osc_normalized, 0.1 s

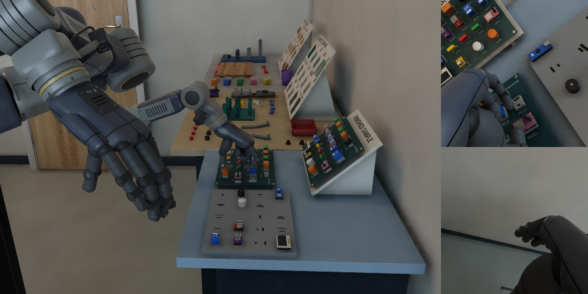R 369 -290 1099, 0 0 -100, 94 -34 0, 96, tips 15 -12 123, 21 106 124, 4 106 125, -13 107 122, -28 104 102. L 463 327 840, 2 -7 -100, -100 2 -2, 15, tips 17 -25 106, 18 -66 107, 6 -44 64, -10 -42 57, -22 -42 52. Base. Camera 546 -759 1355, -11 92 -38, 99 11 -3

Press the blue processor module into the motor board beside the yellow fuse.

[0.000, 0.000, 0.000, 0.000, 0.000, 0.000, -1.00, 0.000, 0.000, 0.000, 0.000, 0.000, 0.000, 0.000, 0.000, 0.000, 0.000, 0.000, 0.000, 0.000, 0.000, 0.000, 0.071, -0.052, 0.049, 0.008, -0.008, 0.014, 0.67, 0.000, 0.000, 0.000, -0.001, -0.004, 0.006, 0.000, 0.000, 0.009, 0.000, -0.002, 0.009, 0.000, 0.000, 0.000, 0.000, 0.000, 0.000]
